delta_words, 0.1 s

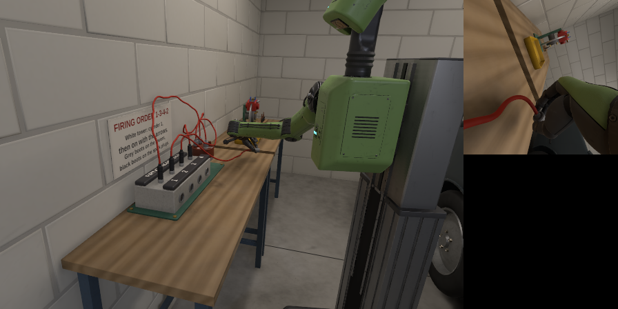R 141 455 1457, 61 79 10, 10 -20 97, 16, tips 14 30 124, 24 59 126, 7 63 125, -10 42 56. Base. Camera 516, 1 32 95, 100 -3 0

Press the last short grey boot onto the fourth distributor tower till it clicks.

R left 4 up 35 near 4 tipaway 2 ccw 7 tipright 5 close 15t502518494i497488496m500492497r500501499 B500500500
